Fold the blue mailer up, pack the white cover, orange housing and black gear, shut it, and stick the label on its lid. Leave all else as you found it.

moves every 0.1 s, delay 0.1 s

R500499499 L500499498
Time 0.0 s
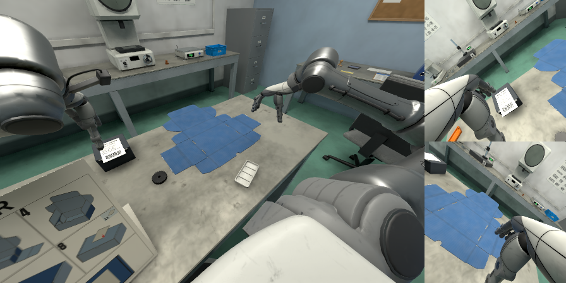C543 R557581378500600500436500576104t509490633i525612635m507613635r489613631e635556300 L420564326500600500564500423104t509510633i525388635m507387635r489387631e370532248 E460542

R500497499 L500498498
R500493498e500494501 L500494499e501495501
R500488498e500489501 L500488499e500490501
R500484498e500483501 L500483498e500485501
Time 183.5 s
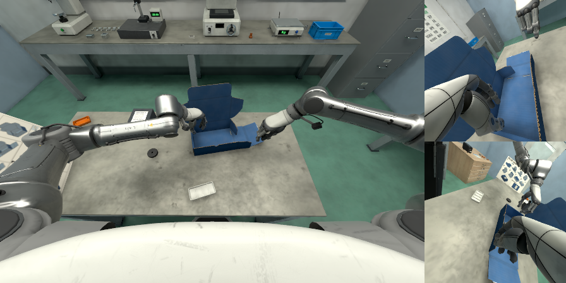C557 R566635342507600501400507496000t527590612i520620629m504581633r488553611e643566281 L483638358500600500430500428030t515472634i526426636m507426635r489456571e384590303 E500556

Rt502509493i506517487m502552479
Rt501505495i504509491m501513490
Rm500508491r499510491
Rt500501499r499506494 L502500500500497500500t500503500i500498500m500497500
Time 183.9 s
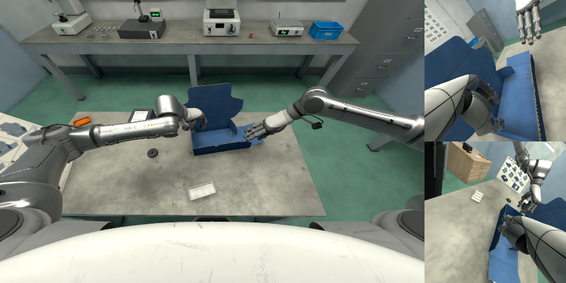C557 R566635342507600501400507496037t530603603i528651609m505660617r482650612e643566281 L483638358500600500430500428030t515472634i526426636m507426635r489456571e384590303 E500556

Rm500501499 L508502502501490500500t499506500i500494500m500494500e512510504
Rt500502498m500499500 L511505502501484500500t499509500i500491500m500491500
Rt500499500r500501499 L510508501500482500500t498510500i500489500m500489500
R506504496500498499500t500500499m500502497 L507509500500483500500t498511499i500489500m500489500
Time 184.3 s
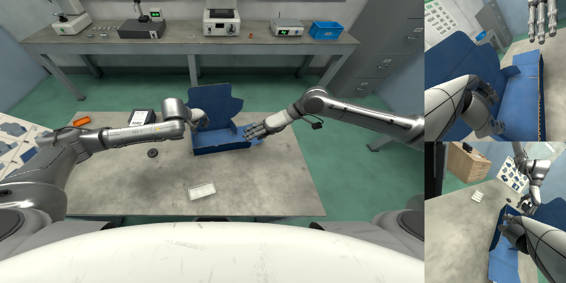C557 R566635342507600501400507496037t530605601i529655604m505662615r481656606e643566281 L486640359500600500443500418044t514479634i526419636m507419635r489456571e388594304 E500556

R520517492500494495500m500504495 L503511499501483500500t498511499i500489500m500489500
R527529490500491493500 L502513499501482500500i500492500
R524536491500492493500 L502513499501482500500t499505500
R517540494501494495500 L502521499500485501500
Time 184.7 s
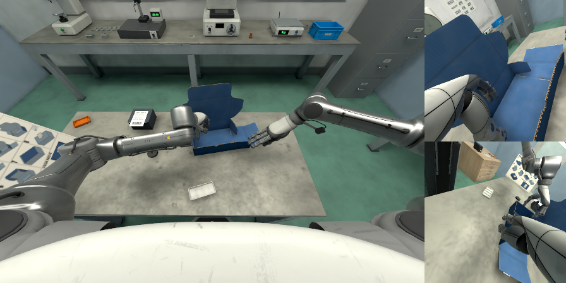C557 R574644339514599502402514487040t530604601i529655604m505665610r481657605e644567280 L488645359501600500467500406068t512491634i526406636m507407635r489456571e396603302 E500556

R507544497 L501535500500491501500m500499500e514519491
R499537505 L500542500501495500500e509517489
R494520519 L499540499
R491506531 L498531499
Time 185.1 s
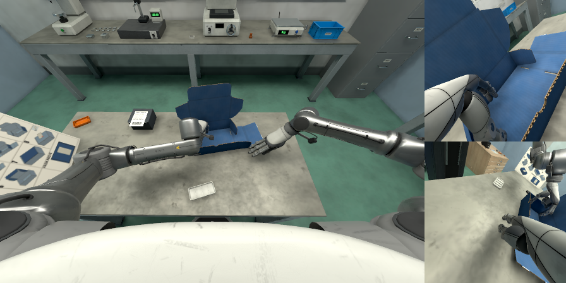C557 R577661340517599503403517483040t530604601i529655604m505665610r481656605e641576280 L488660360500600500479500402071t511493634i526406636m507406635r489456571e401612298 E500556

R490503534 L499520499
R487504532 L499511499
R483506530 L499515498
R479506528 L499517498
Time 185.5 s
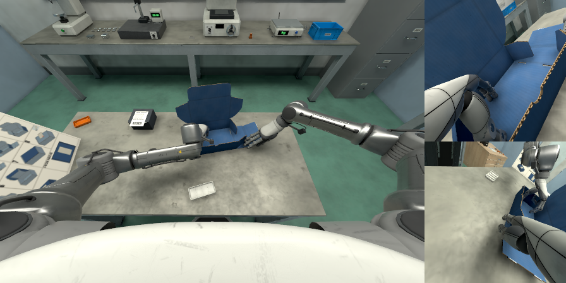C556 R573664355516599503403517483040t530604601i529655604m505665610r483656605e633581291 L489666361500600501479501402071t511494634i525407636m507406635r489456571e403615297 E500556

R474504524r498500500e476507525 Lt500498501
R470503518 Lt500497501i501498500
R466501511m500500501 Lm501498501
R465500503m499500500 Lt501496501i501497500m501497501
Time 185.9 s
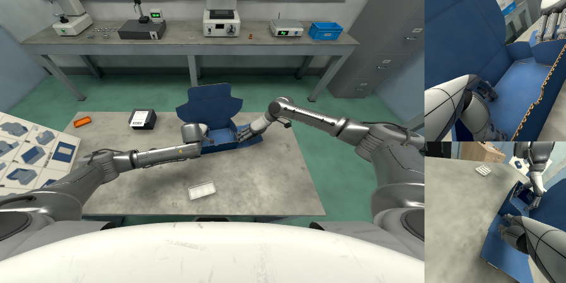C556 R561666365517599503403517483039t530604601i529655604m505664611r481656605e623585301 L489666361500600501479501402071t511495634i525407635m506407635r489456571e403615297 E500556

R466500495m499501499
R469499487500500500500 Lt501495500i501496500
R477499479m500501499 Lm501496501
R486500478 Lt501495501m501496502
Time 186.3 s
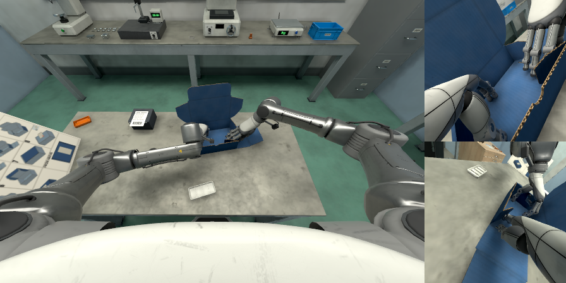C556 R548665361517598503403517483039t530604601i528654606m504665611r481656605e618588305 L489666361500600501479501402071t511494634i525407635m507407635r489456571e403615297 E500556

R495500487i501502498 Lt501494501i501496500
R502500502 Lm501496502
R508500517t500498503i504502498
R517500523t500501500i503501499
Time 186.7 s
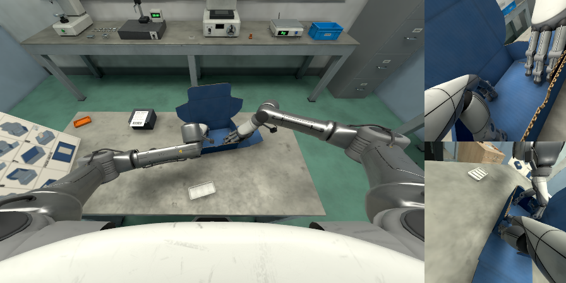C556 R546666358517599503403517484040t530604601i528656604m504666610r481656605e619589303 L489666361500600501479501402072t511494634i526405635m507407635r489456571e403615298 E500556

R528500518i502500500 Lt501493501
R536499511 Li500499501m501495503
R539499505500501500500i500499501
R539500502501503500500i499499501e517491489 Lt501492501i500500501
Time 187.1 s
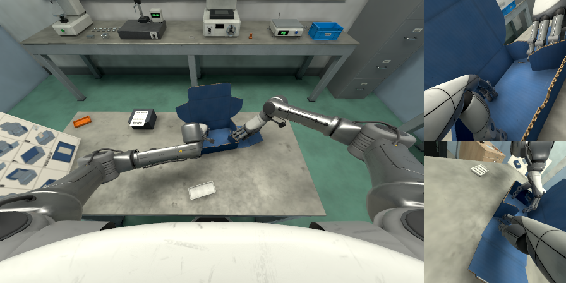C556 R559665365517599503403517483040t530605601i530656604m504666610r481656605e620587303 L489666361500600501479501402073t511494634i526404636m507407635r489456571e403615297 E500556

R538501502501507500500 Lt500493500i499502500m501500501
R528500510502509500500 Lt501484499i499507499m500506499r500500497
R510500525502510500500 Lt502472497i499513499m500512498
R493501526501509499500 Lt502466496i499517499m500515498r500500497
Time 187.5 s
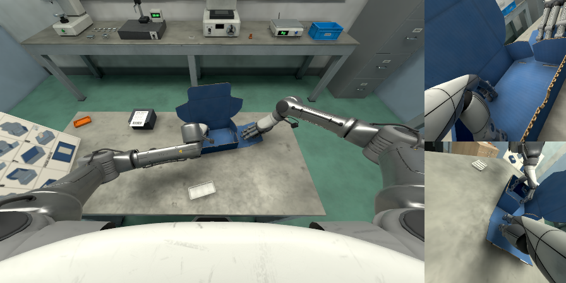C556 R572665368516599503402517494039t531605601i529655605m504666610r481656605e626584299 L489665361500600501479501402072t511494634i526404635m506408635r489456570e403615298 E500556

R478500510 L498517497t502471497i499515500m500508499r500500497
R471499494501501500500 L498517497500500500500t501480499i499511500m500497501r500500497
R470500486 Lt500489500i500507501m500492502r500500497
R470500486 Lt500494500i500505500m500492501r500499497
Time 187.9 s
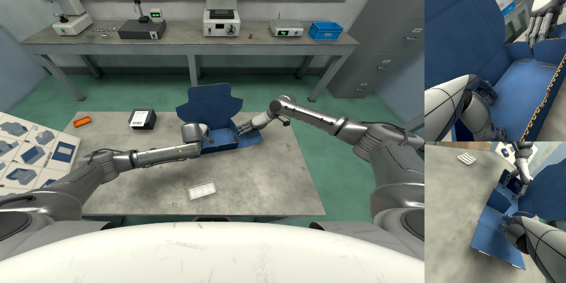C556 R564665371517599503401517500039t531605601i529655605m504666610r481656605e622586302 L489665361501600500478500402061t512488633i525406635m507417634r489456566e403615297 E500556

R469500490500500500500 Lt500496501i500504501m500494501r500499497
R468500495 Lt500498500i500503500m500494500
R467500499e485504511 Lt500499501i500502501m500495501r500499499
R470500506 Lt499500500i500501500r500500501
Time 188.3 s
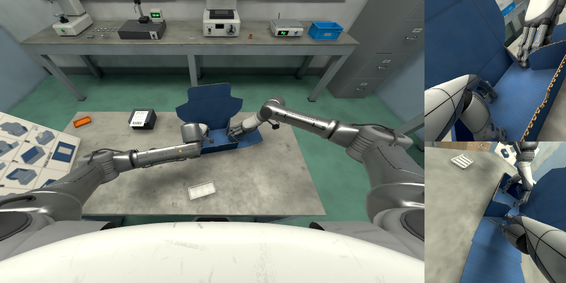C556 R550666367517598503401517501039t531605601i529655605m504665610r481656606e619589303 L489665361500600500478500402064t512489633i525406635m506411634r489455563e403615297 E500556

R476500516 Lm500497501r500500503
R484500518r500501499 Lt500501501m500497501r500501504
R492500510
R500494497r500501498 Lm500496501r500501503
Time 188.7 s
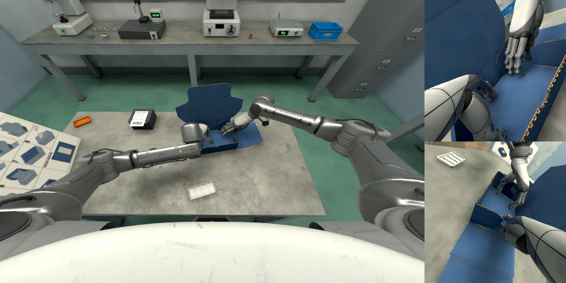C556 R542666372517599503401517500039t531605601i529655605m504665610r482656606e611590309 L489666361500600500478500402065t512490633i525407635m506410634r489456566e403615297 E500556

R506481484
R509467479t500499501 Lt500502500r500500502
R507456482r499500500 Li500499500
R514458491500500501500
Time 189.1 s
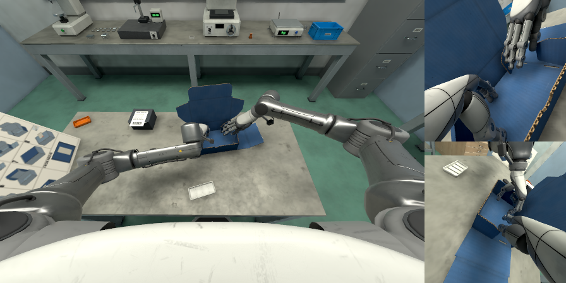C556 R544656366517598503401517501039t530605601i529655605m504665610r482656605e617586306 L489666361500600500478500402066t512490634i526408635m507410634r489456569e403615297 E500556

R530474496499500503500r499500500 Lr500500501
R546490497498500504500
R554500497498500505500
R555506498498500504500r500500501
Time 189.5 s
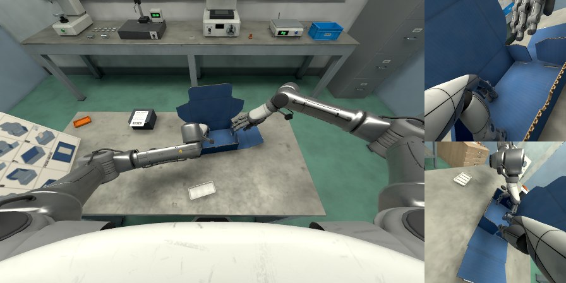C556 R559646364512599503401512500040t530604602i529655605m504666610r481656605e628578300 L489666361500600500478500402066t512490633i526407635m507409634r489456570e403615297 E500556

R553510502498501503500e515493484
R551513505499502502500t500501499
R550516506
R549518507500501500500
